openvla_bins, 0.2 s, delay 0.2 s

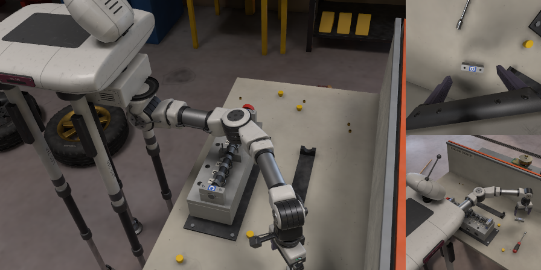R 228 351 1147, 10 72 68, -38 -61 70, 102. Base. Camera 1997, -11 -73 -68

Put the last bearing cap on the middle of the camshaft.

132 137 137 129 138 137 237 128 128 128
